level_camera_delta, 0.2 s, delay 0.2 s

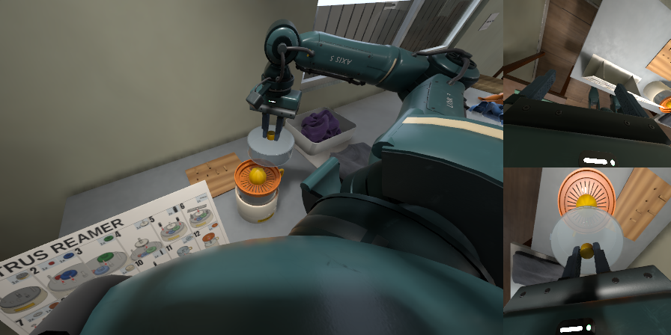R 55 285 381, 0 100 1, -92 -1 39, 23. L -551 134 65, 0 100 0, 74 0 67, 110. Base. Head -42 48. Camera 1386, 0 74 67, 100 0 0

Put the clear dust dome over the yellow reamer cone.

R495509494499499500477 L500500500 B500500500
